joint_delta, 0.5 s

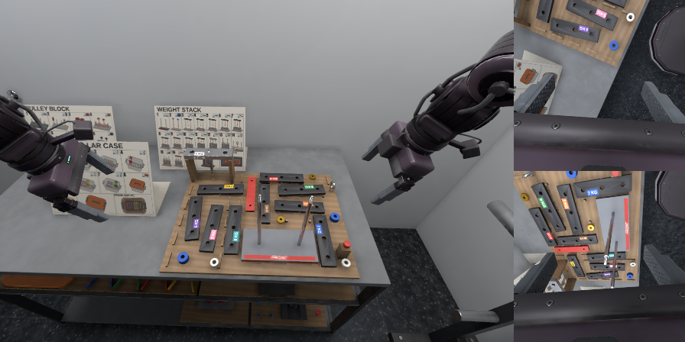R joints 137 70 -122 113 -78 20 53, 468 -295 401, 21 22 -95, -97 19 -17, 110. L joints 145 69 -130 114 -75 22 54, 466 296 401, 21 -23 -95, -97 -20 -17, 110. Torso joints 837. Base. Camera 135 -6 762, 71 -5 -70, -7 -100 0

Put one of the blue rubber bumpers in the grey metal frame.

R499497500500501500502500 L500501499498500500497500 B495378548
